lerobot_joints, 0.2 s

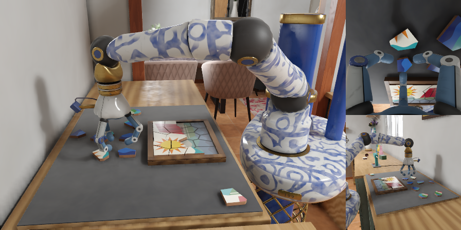R joints 12 56 -74 84 53 81 94, 368 -414 44, -2 1 -100, -100 3 2, 46, tips 0 -31 133, 27 15 133, -27 15 132. Torso joints 469. Base. Camera 941 0 407, -85 -37 -37, -39 92 0
{"j1.pos": 12.1, "j2.pos": 56.1, "j3.pos": -74.1, "j4.pos": 84.0, "j5.pos": 53.2, "j6.pos": 80.8, "j7.pos": 93.5, "grip.pos": 32, "thumb_x.pos": 0.0, "thumb_y.pos": -31.1, "thumb_z.pos": 133.0, "index_x.pos": 26.8, "index_y.pos": 15.4, "index_z.pos": 132.6, "middle_x.pos": -26.7, "middle_y.pos": 15.1, "middle_z.pos": 132.4, "t1.pos": 469.2, "forward.pos": 0.0, "left.pos": 0.0, "turn_left.pos": 0.0}

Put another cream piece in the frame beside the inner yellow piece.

{"j1.pos": 18.4, "j2.pos": 60.6, "j3.pos": -72.9, "j4.pos": 75.0, "j5.pos": 57.0, "j6.pos": 82.9, "j7.pos": 101.3, "grip.pos": 32, "thumb_x.pos": 0.0, "thumb_y.pos": -31.0, "thumb_z.pos": 133.0, "index_x.pos": 26.7, "index_y.pos": 15.6, "index_z.pos": 132.5, "middle_x.pos": -26.8, "middle_y.pos": 15.2, "middle_z.pos": 132.4, "t1.pos": 467.6, "forward.pos": 0.0, "left.pos": 0.0, "turn_left.pos": 0.0}
